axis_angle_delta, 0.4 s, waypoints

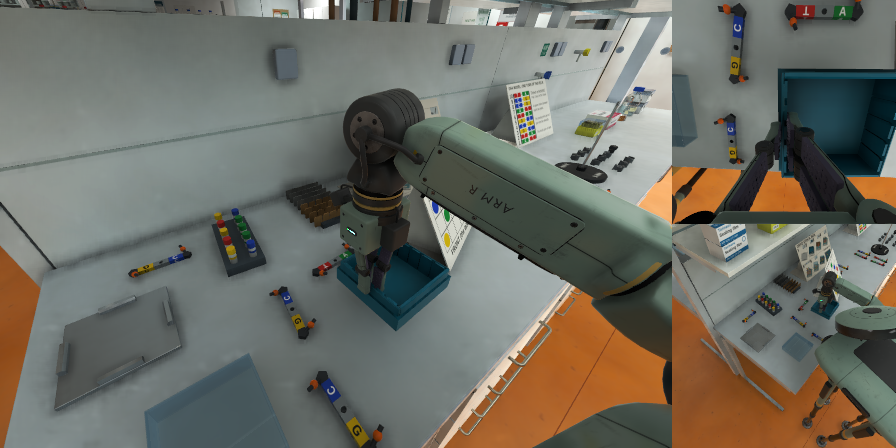R 502 -190 126, 0 0 -100, 31 -95 0, 6. Base. Camera 240 -32 451, 76 -29 -58, -36 -93 0

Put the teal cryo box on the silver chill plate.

position: -0.2 0.0 0.2; rotation: -0.75 -0.66 -0.01 0.3; gripper: 0.0
base: 1.6 0.0 0.1
